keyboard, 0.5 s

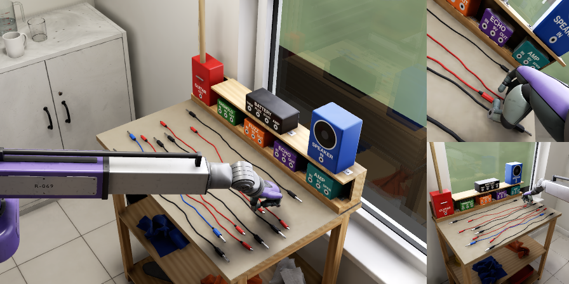R 151 1189 1227, -3 100 3, 81 0 59, 4, tips 18 31 104, 18 65 105, 7 36 87, -9 31 79, -18 32 70. Base. Camera 2053, 0 61 80, 100 0 0

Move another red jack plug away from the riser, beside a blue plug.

> a3 f5 w4 e1 x1
